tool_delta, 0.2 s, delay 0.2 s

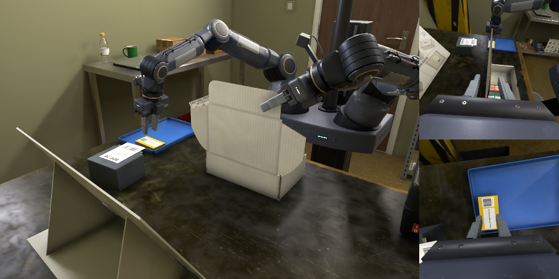R -212 442 1049, -16 98 13, 64 0 77, 31. L 146 249 743, -64 58 51, 61 -2 79, 40. Base. Camera 515, 0 42 91, 100 1 0

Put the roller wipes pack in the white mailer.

R495500511 L500500499 B500500500
